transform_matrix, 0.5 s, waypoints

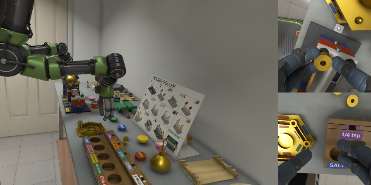R 316 -249 126, 0 -2 -100, -9 -100 2, 35, tips 0 -26 146, 12 25 147, -12 25 147. L 382 295 129, 0 -1 -100, 100 5 0, 15, tips 0 17 145, 12 -15 146, -12 -16 146. Base. Camera -110 -924 456, 65 71 -26, 75 -65 10
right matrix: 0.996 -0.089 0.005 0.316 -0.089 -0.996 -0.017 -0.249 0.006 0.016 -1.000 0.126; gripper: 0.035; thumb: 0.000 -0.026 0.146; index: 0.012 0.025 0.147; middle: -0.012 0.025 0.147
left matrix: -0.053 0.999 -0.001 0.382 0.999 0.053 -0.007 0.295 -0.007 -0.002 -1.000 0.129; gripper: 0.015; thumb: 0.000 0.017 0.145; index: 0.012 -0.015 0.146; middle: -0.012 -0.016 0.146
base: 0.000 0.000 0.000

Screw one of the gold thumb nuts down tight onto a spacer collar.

right matrix: 0.996 -0.089 0.005 0.316 -0.089 -0.996 -0.015 -0.249 0.006 0.015 -1.000 0.126; gripper: 0.034; middle: -0.012 0.026 0.147
left matrix: 0.264 0.964 -0.004 0.382 0.964 -0.264 -0.006 0.294 -0.007 -0.002 -1.000 0.123; gripper: 0.000; thumb: 0.000 0.008 0.141; index: 0.012 -0.009 0.144; middle: -0.012 -0.007 0.142
